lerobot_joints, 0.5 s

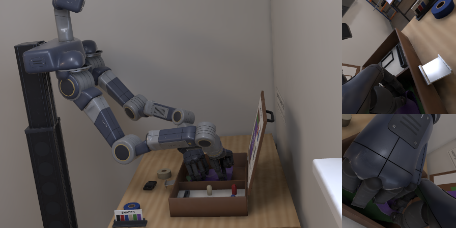R joints 29 42 -6 56 43 -92 -99, 572 -321 42, 20 -4 -98, 28 96 1, 0, tips 16 35 125, 24 49 125, 7 48 124, -10 43 56, -22 42 51. L joints -40 58 -24 30 43 -52 -56, 476 -301 42, 20 -4 -98, 8 100 -3, 0, tips 14 -39 125, 21 -54 125, 5 -53 125, -13 -49 123, -28 -49 109. Torso joints 604. Base. Camera 374 -1828 696, 2 97 -25, 99 -5 -10
{"right_j1.pos": 29.4, "right_j2.pos": 42.0, "right_j3.pos": -6.0, "right_j4.pos": 56.0, "right_j5.pos": 43.1, "right_j6.pos": -91.6, "right_j7.pos": -99.0, "right_grip.pos": 0, "right_thumb_x.pos": 15.8, "right_thumb_y.pos": 34.6, "right_thumb_z.pos": 124.9, "right_index_x.pos": 23.7, "right_index_y.pos": 48.7, "right_index_z.pos": 125.2, "right_middle_x.pos": 7.5, "right_middle_y.pos": 48.4, "right_middle_z.pos": 124.2, "right_ring_x.pos": -10.2, "right_ring_y.pos": 43.2, "right_ring_z.pos": 56.0, "right_little_x.pos": -21.9, "right_little_y.pos": 41.7, "right_little_z.pos": 50.9, "left_j1.pos": -39.6, "left_j2.pos": 57.6, "left_j3.pos": -23.6, "left_j4.pos": 30.5, "left_j5.pos": 42.9, "left_j6.pos": -51.6, "left_j7.pos": -56.0, "left_grip.pos": 0, "left_thumb_x.pos": 14.5, "left_thumb_y.pos": -38.6, "left_thumb_z.pos": 124.9, "left_index_x.pos": 21.0, "left_index_y.pos": -54.2, "left_index_z.pos": 125.5, "left_middle_x.pos": 4.6, "left_middle_y.pos": -53.2, "left_middle_z.pos": 125.5, "left_ring_x.pos": -13.1, "left_ring_y.pos": -48.8, "left_ring_z.pos": 122.7, "left_little_x.pos": -28.0, "left_little_y.pos": -49.2, "left_little_z.pos": 109.0, "t1.pos": 603.7, "forward.pos": 0.0, "left.pos": 0.0, "turn_left.pos": 0.0}

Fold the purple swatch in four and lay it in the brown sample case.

{"right_j1.pos": 29.3, "right_j2.pos": 41.9, "right_j3.pos": -6.0, "right_j4.pos": 56.4, "right_j5.pos": 43.1, "right_j6.pos": -91.7, "right_j7.pos": -98.7, "right_grip.pos": 0, "right_thumb_x.pos": 17.0, "right_thumb_y.pos": 57.9, "right_thumb_z.pos": 116.1, "right_index_x.pos": 20.7, "right_index_y.pos": 39.4, "right_index_z.pos": 121.4, "right_middle_x.pos": 5.5, "right_middle_y.pos": 40.9, "right_middle_z.pos": 119.9, "right_ring_x.pos": -10.8, "right_ring_y.pos": 42.8, "right_ring_z.pos": 55.4, "right_little_x.pos": -21.4, "right_little_y.pos": 41.4, "right_little_z.pos": 51.2, "left_j1.pos": -39.3, "left_j2.pos": 57.2, "left_j3.pos": -23.7, "left_j4.pos": 31.3, "left_j5.pos": 42.6, "left_j6.pos": -51.9, "left_j7.pos": -55.7, "left_grip.pos": 0, "left_thumb_x.pos": 17.3, "left_thumb_y.pos": -61.9, "left_thumb_z.pos": 115.3, "left_index_x.pos": 20.1, "left_index_y.pos": -42.6, "left_index_z.pos": 120.7, "left_middle_x.pos": 4.8, "left_middle_y.pos": -46.9, "left_middle_z.pos": 122.4, "left_ring_x.pos": -12.6, "left_ring_y.pos": -46.9, "left_ring_z.pos": 121.8, "left_little_x.pos": -28.0, "left_little_y.pos": -49.2, "left_little_z.pos": 109.0, "t1.pos": 603.7, "forward.pos": -0.1, "left.pos": 0.1, "turn_left.pos": 0.0}
